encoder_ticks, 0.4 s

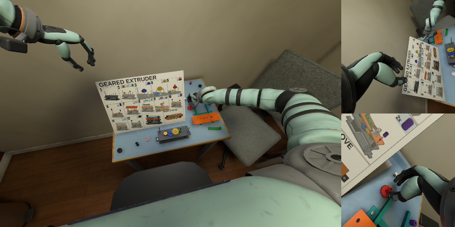R joints 50 56 -76 89 42 -43 74, 519 -254 53, 0 1 -100, 99 17 0, 28, tips 13 19 105, 20 60 106, 6 59 105. L joints 90 77 -65 113 119 -70 30, 464 159 437, 1 0 -100, -66 75 -1, 20, tips 13 -23 105, 20 -56 105, 5 -56 105. Torso joints 305. Base. Head -13 54. Camera 97 -16 679, 51 -13 -85, -22 -98 1
2612,2688,1183,3060,2529,1564,2885,28,13,19,105,20,60,106,6,59,105,3070,2920,1313,3333,3407,1248,2389,20,13,-23,105,20,-56,105,5,-56,105,305,0,0,2048,1904,2667

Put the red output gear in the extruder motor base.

2592,2657,1185,3012,2498,1592,2877,13,13,26,105,20,49,106,6,51,106,3070,2920,1313,3334,3407,1248,2390,21,13,-23,105,20,-56,105,5,-55,105,305,0,0,2048,1904,2666
